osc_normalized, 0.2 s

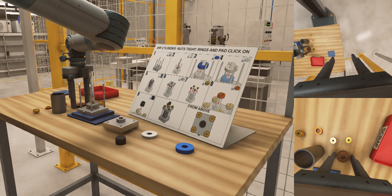R 545 -73 852, 0 0 -100, 100 1 0, 62. L 560 383 1296, -1 -1 -100, -1 100 -1, 70. Base. Camera -100 -953 1140, 76 60 -24, 62 -79 -1

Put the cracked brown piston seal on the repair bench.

[0.004, -0.005, 0.188, 0.000, 0.000, 0.000, 0.02, 0.000, 0.000, 0.000, 0.000, 0.000, 0.000, -0.10, 0.000, 0.000, 0.000]
